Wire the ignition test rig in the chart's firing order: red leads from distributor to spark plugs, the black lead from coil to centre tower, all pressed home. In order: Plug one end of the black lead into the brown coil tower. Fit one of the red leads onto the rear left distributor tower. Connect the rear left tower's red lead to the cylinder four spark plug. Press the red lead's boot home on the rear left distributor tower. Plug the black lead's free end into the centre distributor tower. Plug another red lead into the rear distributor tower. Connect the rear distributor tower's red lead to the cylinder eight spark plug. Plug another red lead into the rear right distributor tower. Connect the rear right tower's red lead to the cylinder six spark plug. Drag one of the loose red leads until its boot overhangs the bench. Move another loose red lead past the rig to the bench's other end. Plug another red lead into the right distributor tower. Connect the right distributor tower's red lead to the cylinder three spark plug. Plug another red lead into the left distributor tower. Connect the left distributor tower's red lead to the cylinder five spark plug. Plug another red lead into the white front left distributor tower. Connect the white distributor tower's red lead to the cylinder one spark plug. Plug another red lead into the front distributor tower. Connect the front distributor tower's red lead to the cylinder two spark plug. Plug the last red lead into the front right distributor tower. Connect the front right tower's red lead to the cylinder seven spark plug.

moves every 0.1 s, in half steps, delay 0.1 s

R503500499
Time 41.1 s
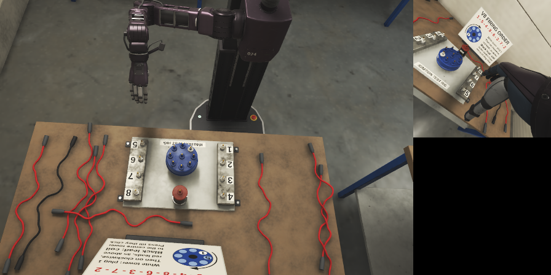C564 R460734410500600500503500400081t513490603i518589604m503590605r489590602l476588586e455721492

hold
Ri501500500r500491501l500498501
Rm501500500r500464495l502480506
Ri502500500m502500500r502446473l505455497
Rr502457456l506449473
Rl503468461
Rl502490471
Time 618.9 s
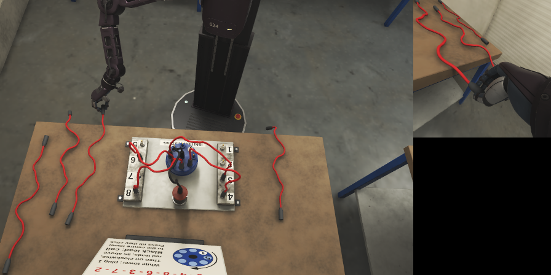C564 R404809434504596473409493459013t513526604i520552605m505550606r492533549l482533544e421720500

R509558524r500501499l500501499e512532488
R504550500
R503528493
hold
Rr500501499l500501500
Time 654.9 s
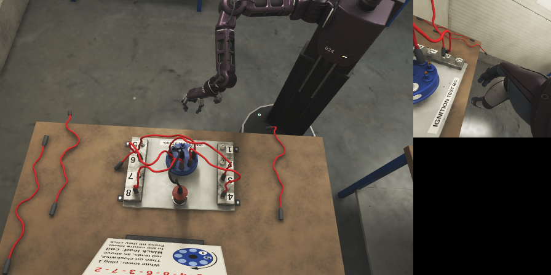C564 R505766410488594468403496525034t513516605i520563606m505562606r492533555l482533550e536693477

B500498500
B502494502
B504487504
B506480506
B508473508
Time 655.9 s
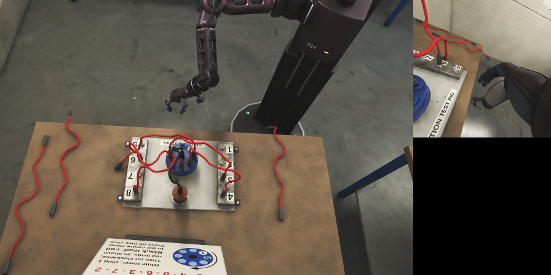C564 R486766409489594468402496521034t513516605i520563606m505562606r492533555l482533550e515693477

B518444517
R501500498 B519441517
B519439517
B519438518
B519439519
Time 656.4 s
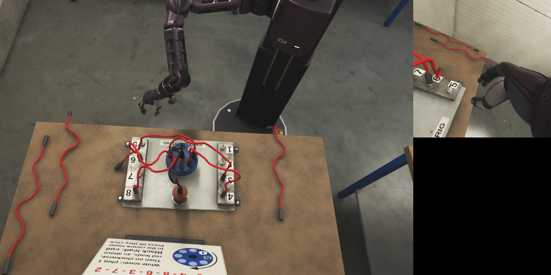C564 R457766404491594467401496514034t513516605i520563606m505562606r492533555l482533550e478693473

B519439518
B519439518
B518442517
B517445516
B515449515
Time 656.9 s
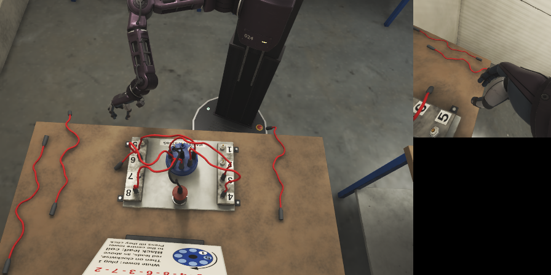C564 R430767398494594467400496508034t513516605i520563606m505562606r492533555l482533550e447693468

B514453514
B513457513
B512463511
B510470509
B507476507
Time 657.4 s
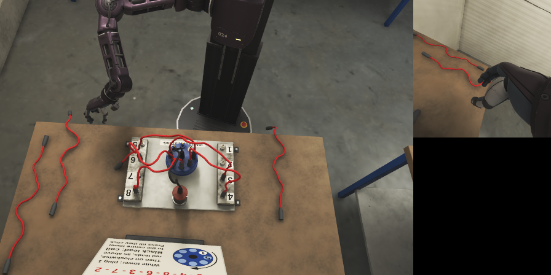C564 R412766392495594467400496503034t513516605i520563606m505562606r492533555l482533550e429693464

B505482505
B503489503
hold
hold
hold
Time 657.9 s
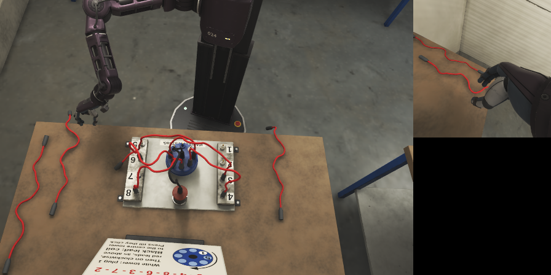C564 R405766390496594467400496502034t513516605i520563606m505562606r492533555l482533550e420693463

hold
hold
hold
hold
hold
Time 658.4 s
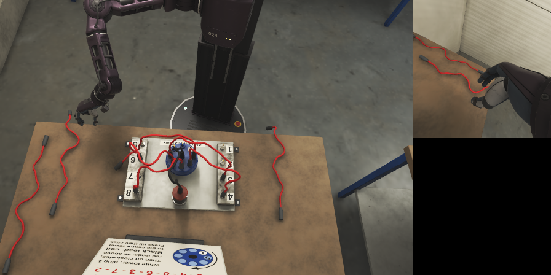C564 R405766390496594467400496502034t513516605i520563606m505562606r492533555l482533550e421693463

R509506489503486503500
R515514476506472505500
R518518469508464506500
R518516471507462508500
R517514472507462510500
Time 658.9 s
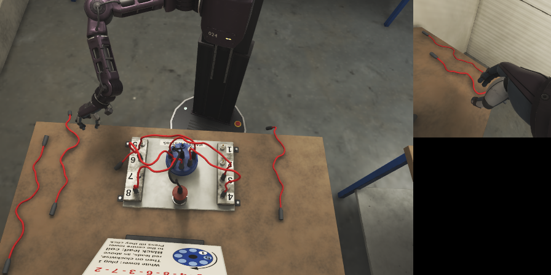C564 R408769386498595470402493483034t513516605i520563606m505562606r492533555l482533550e422694460

R515512476507462510500
R515512476504462511500e499526506
R515512476504464511500e499530506
R514514478505466513500e502520501
R514512478504464515500e505506489
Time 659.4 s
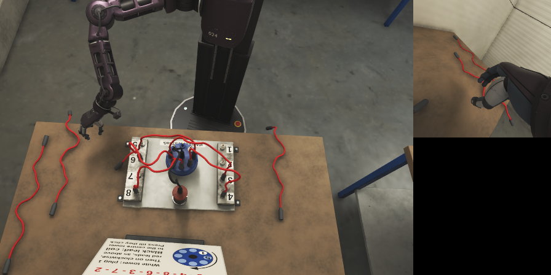C564 R411773380499597475413487453034t513516605i520563606m505562606r492533555l482533550e422699459

R516512479502464514500
R516510479502464514500
R515512481502466516500
R516512479503466519500
R516512479501466518500
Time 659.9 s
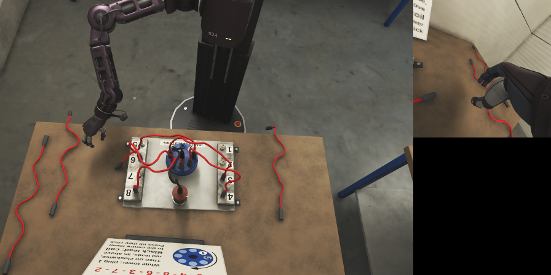C564 R414776374493597476434478428034t513516605i520563606m505562606r492533555l482533550e424701456

R516512479501466518500
R515514481500468520500
R516516483500468520500
R516518485499468522500
R517520488497468521500
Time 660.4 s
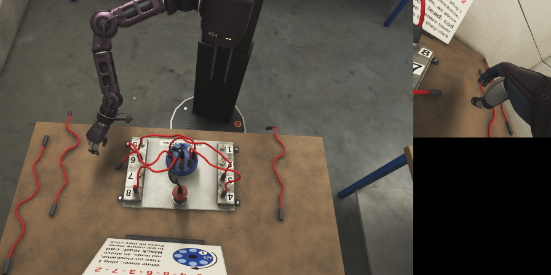C564 R417780369484595474461470413034t513516605i520563606m505562606r492533555l482533550e425705454

R516524490496468523500e507528494
R517526492496468523500
R516528494496470524500
R515530496496472524500
R518534499496472524500
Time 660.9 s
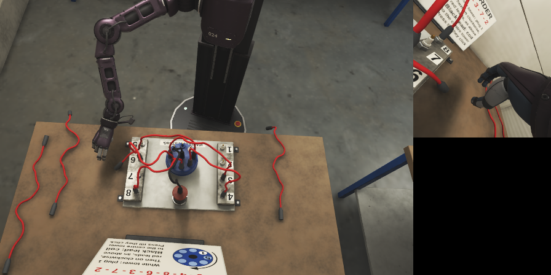C564 R420786366475591467490463408034t513516605i520563606m505562606r492533555l482533550e427711453

R520532500494472524500
R515524500494480517500
R509512500496490509500
R503504499498496504500
hold
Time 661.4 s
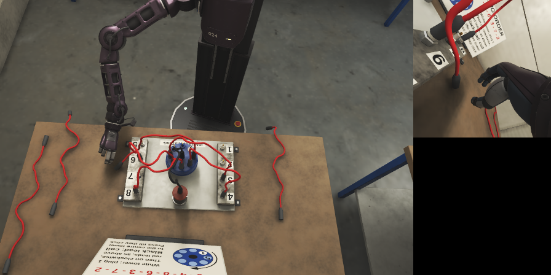C564 R423793366468585458513460409034t513516605i520563606m505562606r492533555l482533550e429719454

hold
hold
R520514494
R539530487502500501500
R544538485504500500500
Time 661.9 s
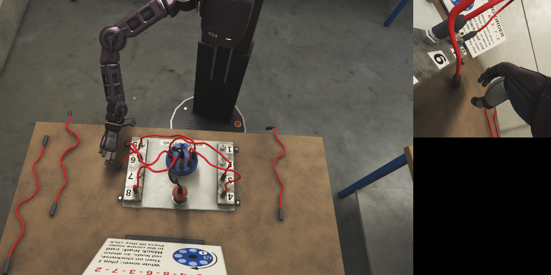C564 R425795365468585457514460410034t513516605i520563606m505562606r492533555l482533550e431722452

R536534488e527518475
R527526493e522516479
R521520496
R516514498
hold
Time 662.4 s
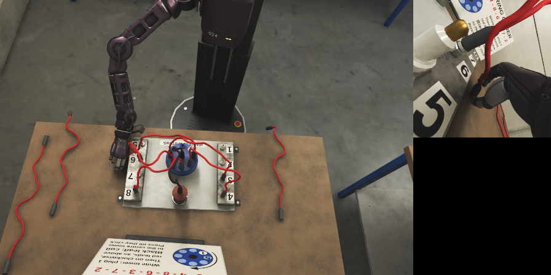C564 R432802362468585459514462409034t513516605i520563606m505562606r492533555l482533550e436726448

R503500499
R501500498
hold
hold
hold
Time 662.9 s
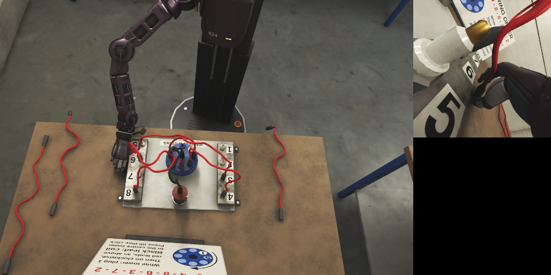C564 R433803362468585459514462409034t513516605i520563606m505562606r492533555l482533550e437727448

Rt501513500i498492501m498490500
Rt501516500m498492501
Rt501514500i499492501m499491501
Ri500491500m500490499
Rt500506499i499490498m500489498
Rt500509498i499488497m500488497
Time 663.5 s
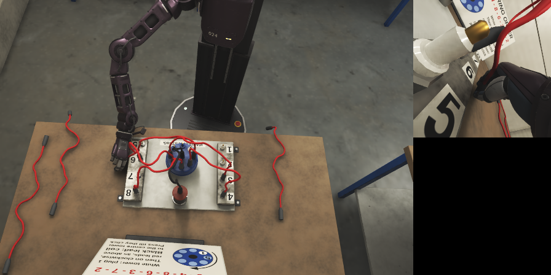C564 R433803362468585459514461409012t514528606i518553607m503553607r492533555l482533550e437727448

Rt500515495i499486495m501487495
Rt500520493i499486495m501487495
Rt500523492i499486495
Rt499526490
hold
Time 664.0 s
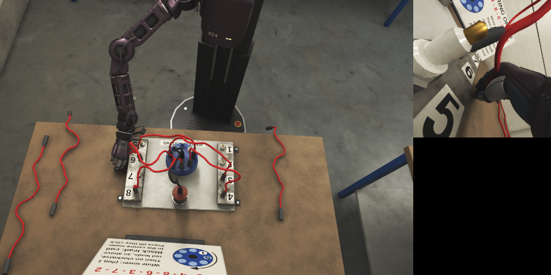C564 R433803362468585459514461409008t514527606i519547606m502550607r492533555l482533550e437727448

hold
hold
hold
R502470501503498497500
R500440500508494493500
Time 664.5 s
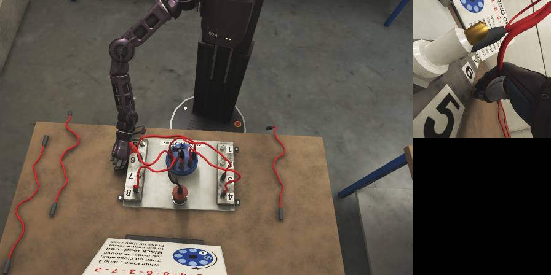C564 R433803362468585459514461409008t512529606i519547606m501551608r492533555l482533550e437727448

R496416498513488486500
R498414499518482480500
R499416497522478475500
R499420497523476473500
R500428504525478474500
